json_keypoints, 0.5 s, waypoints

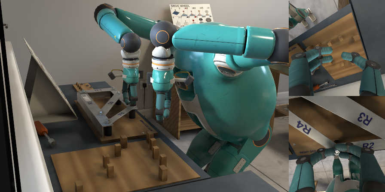R 391 42 59, 1 0 -100, -9 -100 0, 4, tips 0 -13 129, 12 5 129, -12 12 131. L 430 402 137, 0 -1 -100, 51 86 -1, 19, tips 0 19 129, 12 -18 131, -12 -17 130. Base. Camera 830 1262 504, -36 -88 -30, -93 37 1
{"right": {"points": [389.5, 41.7, 179.2, 391.7, 53.8, 59.2, 389.6, 30.0, 59.2], "thumb": [0.0, -12.8, 129.4], "index": [11.5, 4.6, 129.4], "middle": [-11.5, 11.5, 131.0]}, "left": {"points": [429.6, 403.8, 256.9, 439.7, 419.3, 136.7, 419.6, 385.6, 137.1], "thumb": [0.0, 18.9, 129.5], "index": [11.5, -17.8, 130.7], "middle": [-11.5, -17.2, 130.5]}, "base": [0.0, 0.0, 0.000]}

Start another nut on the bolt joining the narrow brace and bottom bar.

{"right": {"points": [386.4, 38.4, 178.7, 395.3, 44.4, 58.7, 379.0, 32.7, 58.6], "thumb": [0.0, -7.3, 126.9], "index": [11.5, 2.6, 128.4], "middle": [-11.5, 5.0, 127.5]}, "left": {"points": [429.6, 403.8, 257.0, 439.6, 419.3, 136.8, 419.6, 385.6, 137.1], "thumb": [0.0, 19.2, 129.3], "index": [11.5, -17.5, 130.8], "middle": [-11.5, -17.9, 130.6]}, "base": [0.0, 0.1, 0.000]}
